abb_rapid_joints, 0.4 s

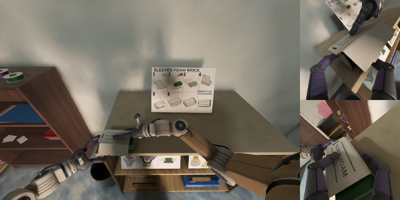R joints 24 14 -26 92 -46 -23 154, 485 -16 50, 49 76 -42, 57 -65 -51, 63, tips 0 -39 146, 0 41 146. L joints 46 38 -89 84 11 16 123, 469 65 26, 47 -87 -18, -86 -39 -34, 66, tips 0 42 146, 0 -40 147. Torso joints 487. Base. Camera 103 -31 549, 73 -29 -62, -36 -93 0
T_ROB_R: MoveAbsJ [24.3,14.4,-26.3,91.6,-45.9,-22.8,154.5], vmax, fine, tool0;
T_ROB_R: g_MoveTo 62.9;
T_ROB_R: Set_thumb [0.0,-38.6,145.9];
T_ROB_R: Set_index [0.0,40.9,146.4];
T_ROB_L: MoveAbsJ [45.9,38.4,-88.6,84.1,10.9,16.1,122.8], vmax, fine, tool0;
T_ROB_L: g_MoveTo 65.7;
T_ROB_L: Set_thumb [0.0,42.2,145.7];
T_ROB_L: Set_index [0.0,-40.0,146.9];
Set_torso [487.0];
Set_base [0.0,0.0,0.0];

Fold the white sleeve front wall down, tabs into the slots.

T_ROB_R: MoveAbsJ [24.1,14.5,-26.4,91.8,-45.8,-22.9,154.2], vmax, fine, tool0;
T_ROB_R: g_MoveTo 65.7;
T_ROB_R: Set_thumb [0.0,-41.7,146.9];
T_ROB_R: Set_index [0.0,41.5,146.3];
T_ROB_L: MoveAbsJ [43.6,43.3,-89.9,91.8,14.0,12.2,121.5], vmax, fine, tool0;
T_ROB_L: g_MoveTo 73.0;
T_ROB_L: Set_thumb [0.0,48.3,145.7];
T_ROB_L: Set_index [0.0,-40.4,147.0];
